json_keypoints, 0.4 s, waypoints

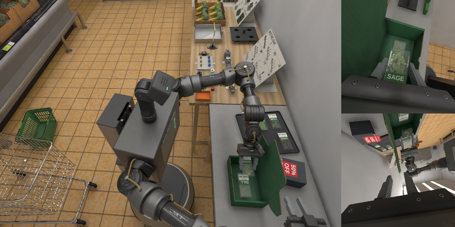R 647 -154 1175, -21 92 -34, -98 -22 0, 32. L 524 31 979, 13 -54 -83, -97 -24 0, 55. Base. Camera 319 -451 1961, -22 57 -79, 96 29 -5
{"right": {"points": [671.8, -263.5, 1215.9, 672.5, -147.9, 1174.6, 621.8, -159.3, 1174.6]}, "left": {"points": [508.4, 96.4, 1078.2, 487.8, 22.3, 978.7, 560.7, 40.6, 978.3]}, "base": [0.0, 0.0, 0.000]}

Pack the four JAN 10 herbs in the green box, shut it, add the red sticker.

{"right": {"points": [671.5, -263.6, 1216.0, 672.2, -147.9, 1174.8, 621.5, -159.3, 1174.7]}, "left": {"points": [526.9, 26.5, 1077.1, 506.6, -46.9, 977.7, 576.1, -31.1, 977.4]}}
